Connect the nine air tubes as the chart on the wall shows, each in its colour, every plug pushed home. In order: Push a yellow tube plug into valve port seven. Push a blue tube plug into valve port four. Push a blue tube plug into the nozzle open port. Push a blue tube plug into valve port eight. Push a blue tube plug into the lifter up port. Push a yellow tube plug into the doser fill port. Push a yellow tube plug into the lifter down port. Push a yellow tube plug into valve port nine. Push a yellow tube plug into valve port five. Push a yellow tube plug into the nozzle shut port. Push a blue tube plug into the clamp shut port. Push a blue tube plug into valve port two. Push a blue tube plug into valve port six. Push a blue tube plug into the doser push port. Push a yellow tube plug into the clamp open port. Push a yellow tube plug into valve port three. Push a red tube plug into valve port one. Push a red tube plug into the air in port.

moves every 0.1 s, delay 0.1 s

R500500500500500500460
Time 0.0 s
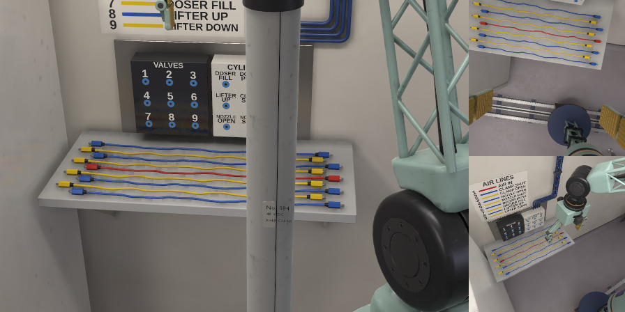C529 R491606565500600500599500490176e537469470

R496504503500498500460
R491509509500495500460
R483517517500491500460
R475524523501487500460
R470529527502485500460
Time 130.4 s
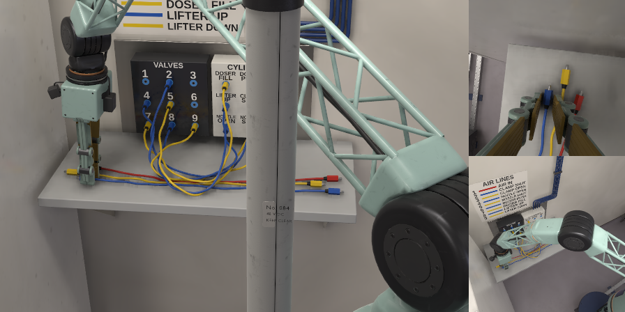C529 R410709617491600501513500599022e473553541

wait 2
R500502500500500500490
R500502500500500500490
R500502500500500500490
R500502500500500500490
R500502500500500500493
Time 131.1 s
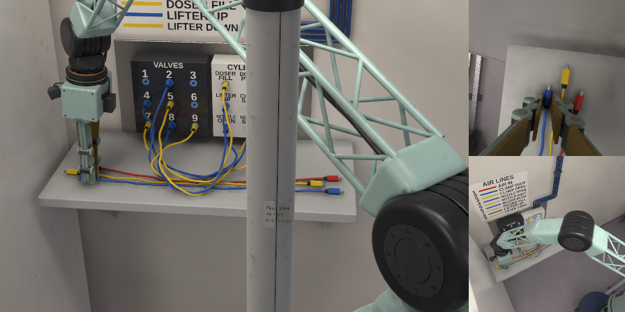C529 R410710617492600501513500599014e473553541

R500502500500500500493
R500502500500500500493
hold
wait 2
R500492499
R501480499500502500500
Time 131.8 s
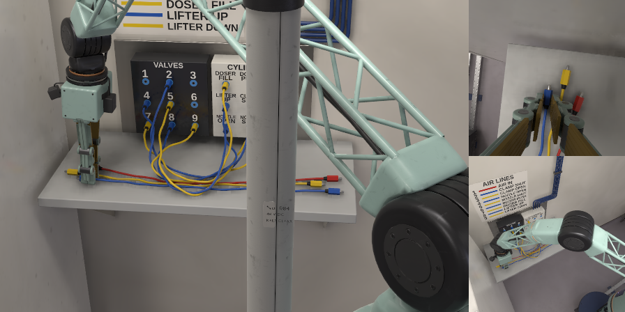C529 R410710617492600501513500599013e473552540

R506464500500506500500
R512457503499511500500
R517456506499515500500
R519458509499518499500
R520459509499519499500
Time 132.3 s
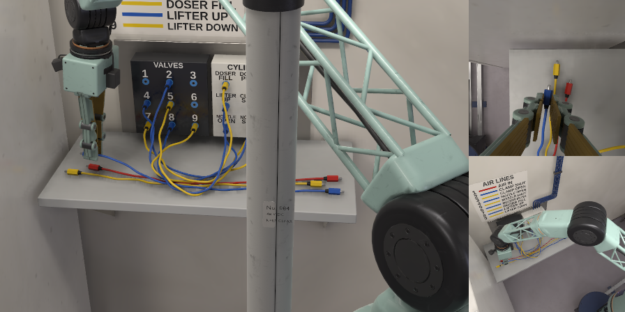C529 R415692618491599504529499596013e479539536

R520459509499518499500
R520458509499518499500
R519459510499519499500
R521464511499519499500
R523469512499519499500
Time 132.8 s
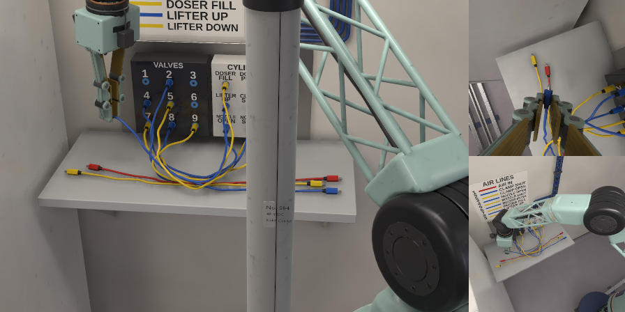C529 R426669623492599506561500579013e489526532

R525477513499519499500
R527484514500519499500
R529493516500518499500
R532497517500518499500
R533499518500519499500
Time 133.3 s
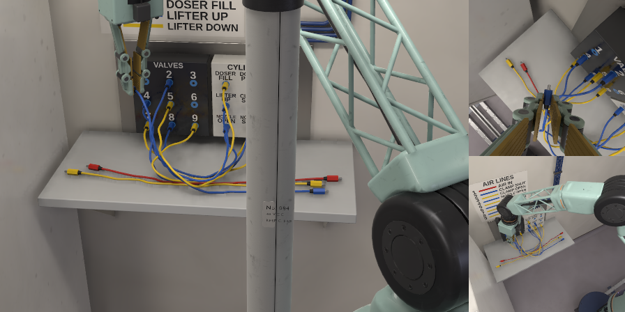C529 R442658630495600508587501550013e499520533

R532499518500519499500
R532500518500518499500
R532501518500518499500
R531504519501519499500
R529511519501519499500
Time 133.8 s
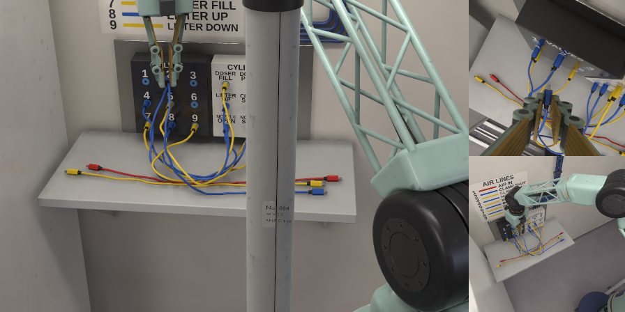C529 R459658639497600508598501519013e506520537

R523527518500516499500
R515541516500512499500
R507544513501508499500
R501537509502505500500
R499527505502503500500
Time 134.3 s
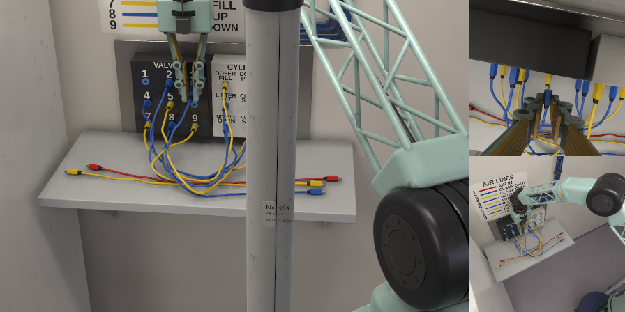C529 R470673648501600507600500492013e508531547

R499519503502502500500
R500509500
R500502500
hold
hold
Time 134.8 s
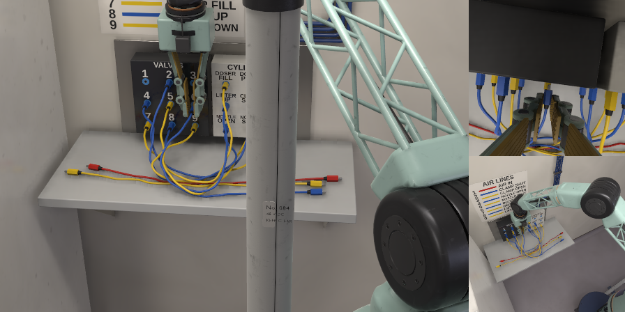C529 R470682649501600509599500488013e507536549

R499500503
R499500506
R500500507
R501500507
R501500507
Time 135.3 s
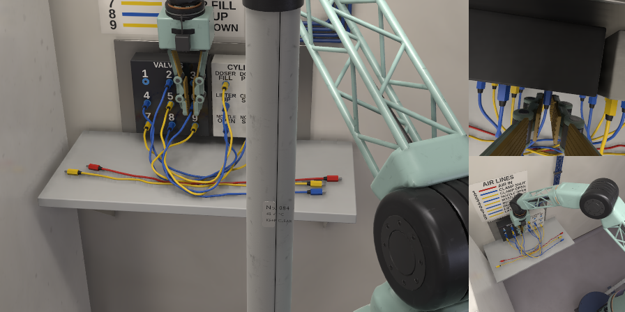C529 R469682651501600508599500488013e507537550

R500500508
R500500509
R501501510
hold
R500500506
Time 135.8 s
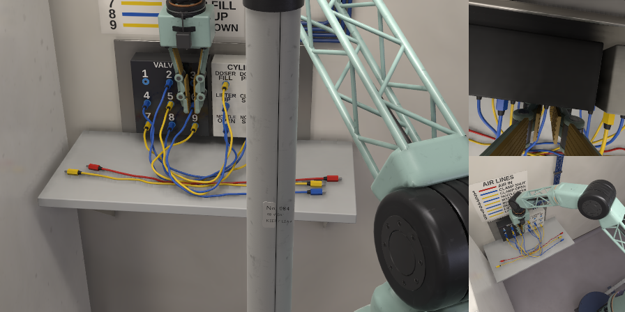C529 R470682654501600507599500488013e507540552

hold
hold
R500500503
R500501501502500500515
R500500501501500500509
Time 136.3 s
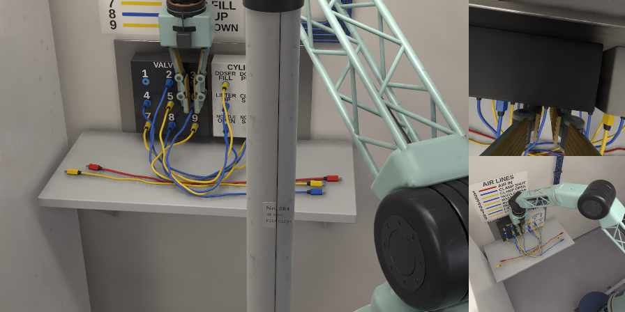C529 R470682654501600508599500488013e507539552

R500500501
hold
hold
hold
hold
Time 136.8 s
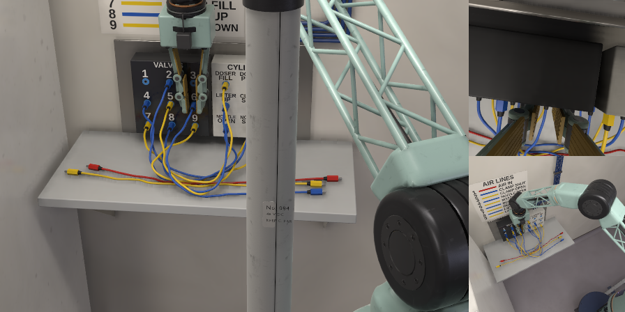C529 R470682654501600509599500488022e507540552

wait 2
R500491497
R499480494
R499466491
R500459489
R504456484499502500500
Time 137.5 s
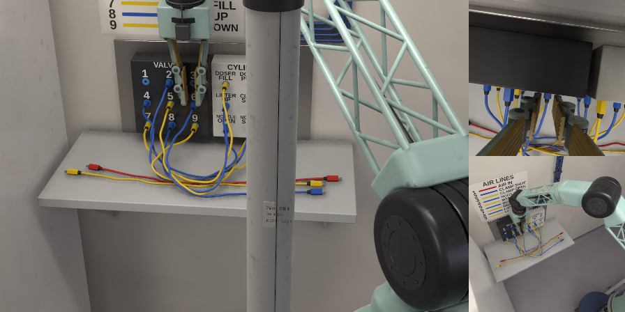C529 R469674652501600509599500488022e508534548

R510459481499506500500
R521476479499511500500
R531492478498516500500
R536501478498518500500
R537501477498518499500
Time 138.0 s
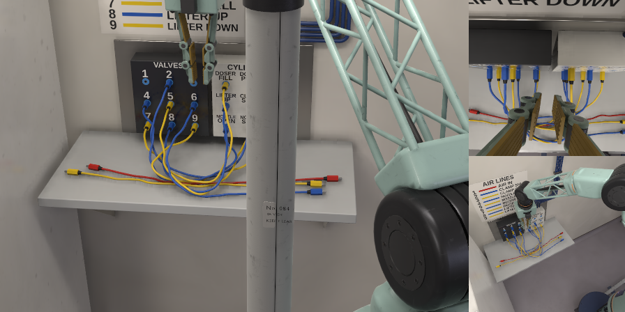C529 R480658641502600509595501470022e517514536

R536499476498518499500
R536500477498518499500
R537500477498518499500
R536500478498518500500
R536500478498518500500
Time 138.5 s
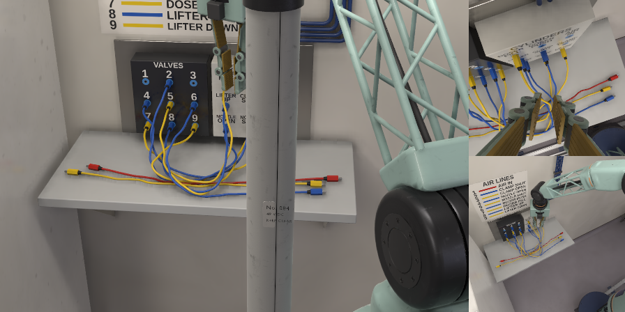C529 R497658629504600508581502442022e524506530

R537500478498518499500
R537500477498518499500
R537500478498518499500
R536503478498518499500
R534507479498518499500
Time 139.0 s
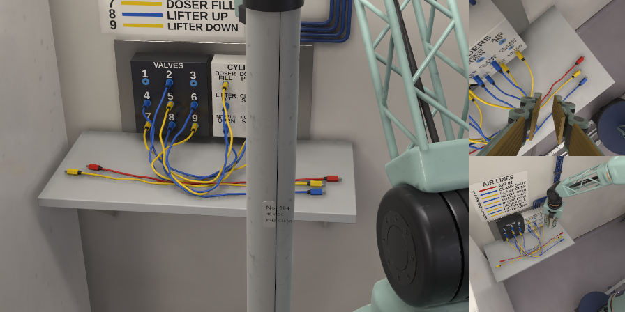C529 R519658615505600505554502416022e537496522

R530519481498518499500
R525532484498517500500
R519543487499516500500
R516547488499515500500
R513548488499514500500
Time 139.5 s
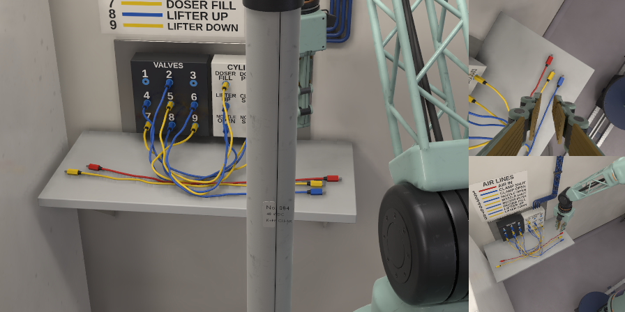C529 R533674605505600502524501403022e542501529

R513546489500513500500
R512540491500511500500
R510533492500509500500
R507525494501507500500
R504516496501505500500
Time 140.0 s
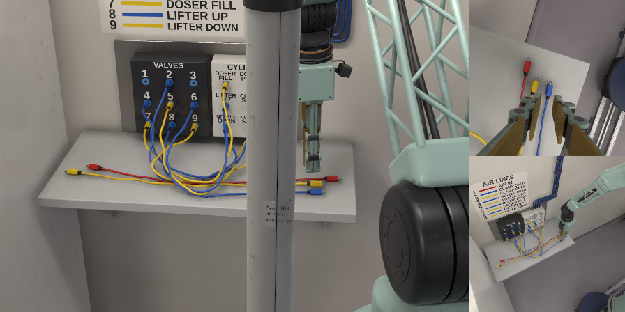C529 R539695600504600499504499400022e544510539

R502507498
hold
hold
hold
R499510501
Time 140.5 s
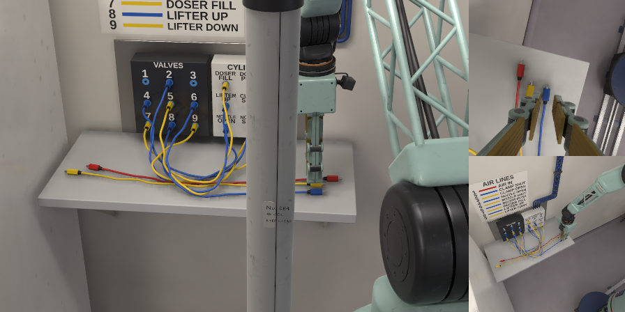C529 R540699599504600500499500400022e544512541

R498519501500499500500
R497522501
R498518500
R499512500
R500510500
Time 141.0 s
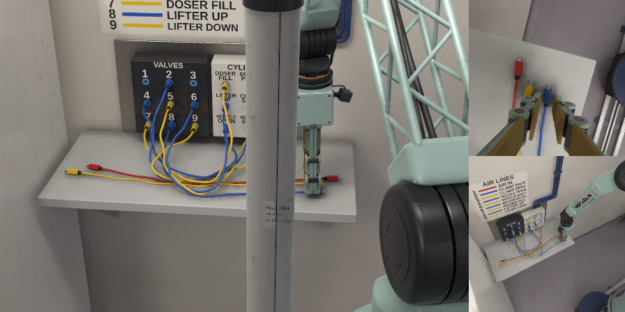C529 R539708600504600500500500400022e543519546

R500505500
R500502500
R500502500500500500478
hold
hold
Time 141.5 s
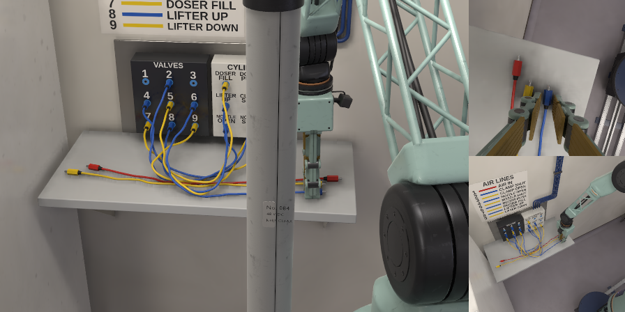C529 R539710600504600500500500400022e543520547

hold
hold
hold
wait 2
R500492499
R499482499500498500500
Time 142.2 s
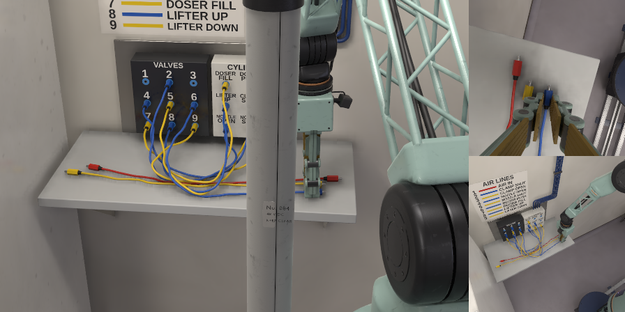C529 R539710600504600500500500400013e543519546

R496469501500494499500
R493462506500490499500
R491460509499486499500
R490464512499484499500
R490466513499483499500
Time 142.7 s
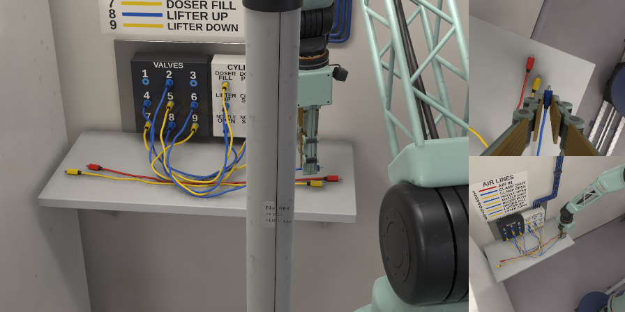C529 R536691602505600502518501402013e541507536

R490466513500482499500
R490465513500482499500
R489466514500482499500
R488469515500482499500
R487474516501483500500
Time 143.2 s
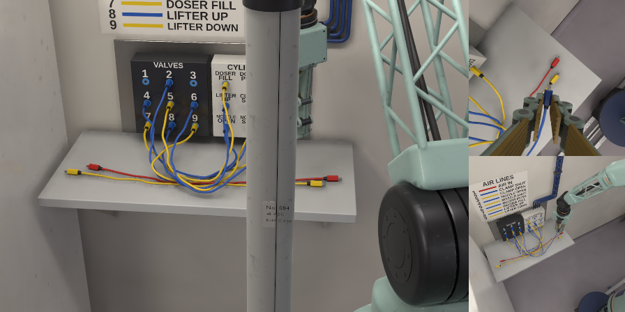C529 R531674609506600503547500412013e540501529

R485481518501483500500
R482488520500482500500
R479495522500482500500
R478499524500482500500
R478500524501483501500
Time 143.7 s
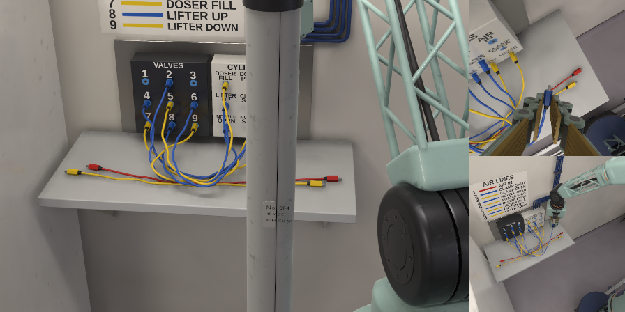C529 R522665619506600505574499433013e536502529

R478501524501483501500
R478500524502482501500
R478501525502482501500
R479501524501483501500
R480501524501483501500
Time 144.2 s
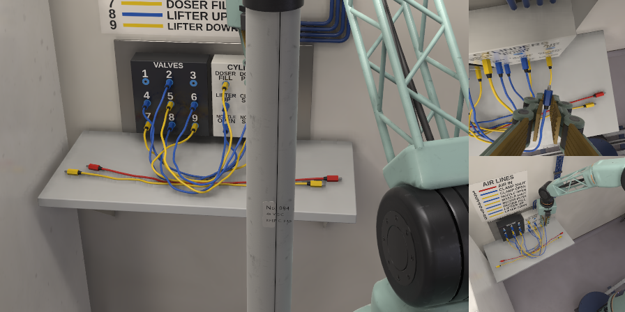C529 R510665633504600506592499461013e531510536

R486504522501485501500
R492506519501488501500
R497507515502491501500
R500506510502494501500
hold
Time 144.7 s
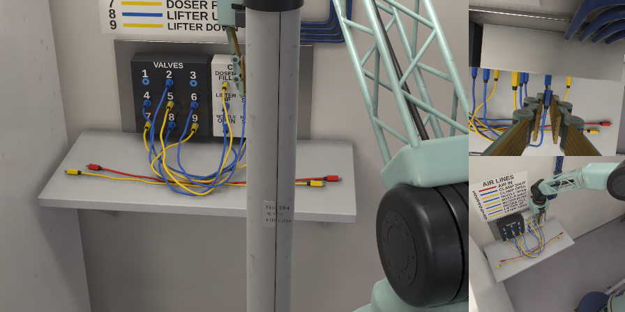C529 R504667644502600506599499486013e528518543

R501501501
hold
hold
R501501504
R501500508
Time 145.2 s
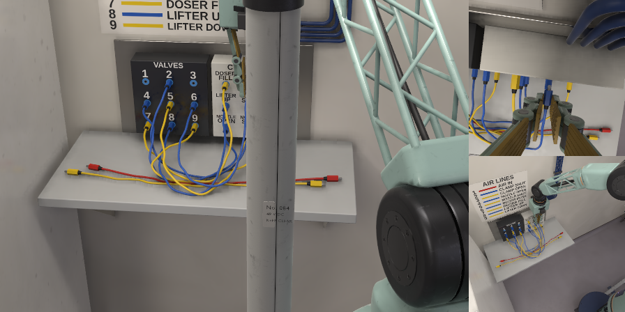C529 R504668645501600508599500488013e528518543

R500500509
R500500508
R501500507
R501500508
R501500509
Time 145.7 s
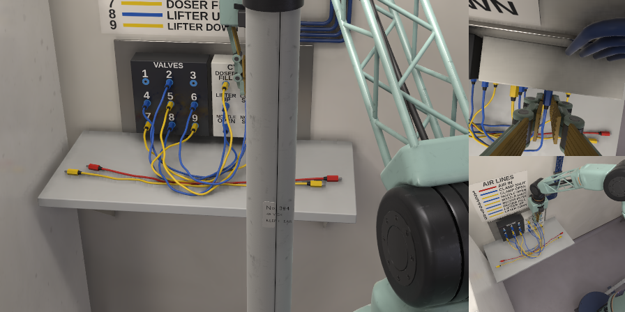C529 R504668649501600507599500488013e528522546

R501501510
hold
hold
R500501503
R500501501501500500515
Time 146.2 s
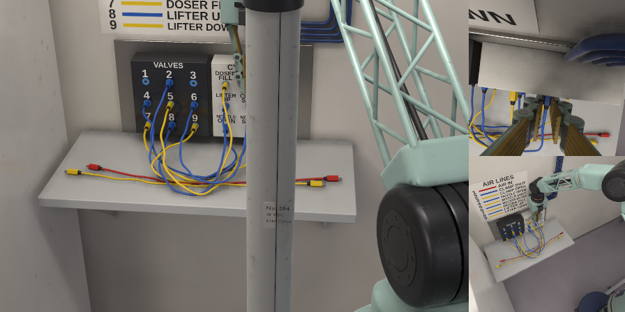C529 R505668650501600507599500488013e529522547

R500501501501500500509
hold
hold
hold
hold
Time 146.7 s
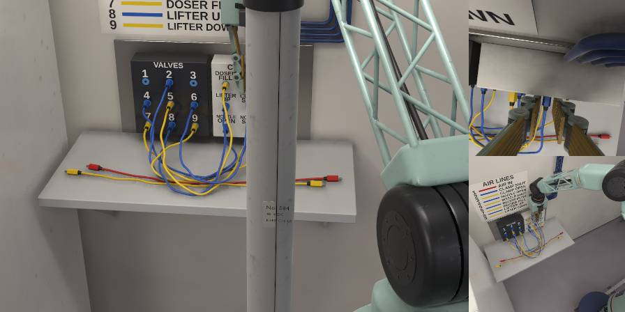C529 R505668651501600508599500488022e529522546

hold
hold
R500490497
R500481494500501500500
R503475488500505500500
R506477484500509500500
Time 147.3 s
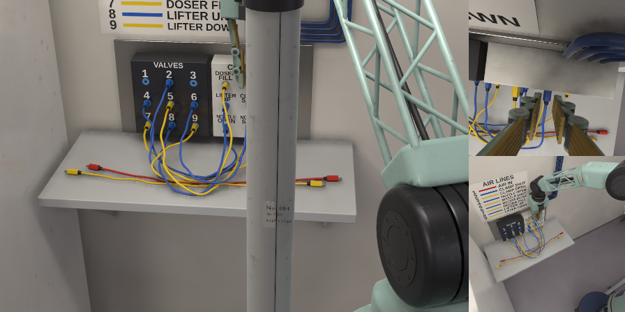C529 R505663649501600508599500487022e529519544

R510485482499513500500
R513494481499517500500
R514501483499518500500
R514500482499518499500
R514499482499518499500
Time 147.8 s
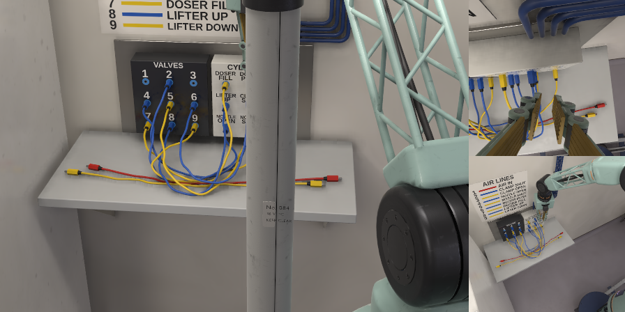C529 R512657638503600508590501456022e532508535

R514501482499519500500
R514500481499518500500
R514500482499518499500
R514500483499518499500
R514499483499518500500
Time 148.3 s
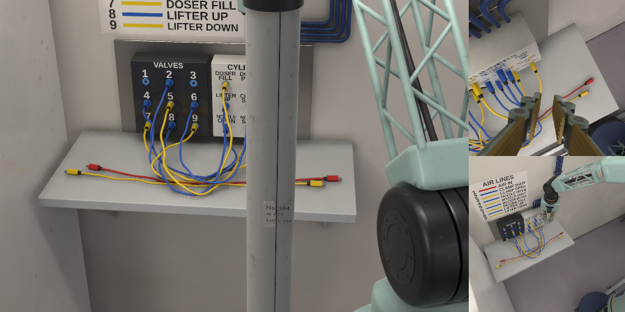C529 R518658629505600507571501430022e535504530

R514499483499518500500
R515501483498518499500
R515503483498518499500
R515507484499518499500
R515518485499518499500
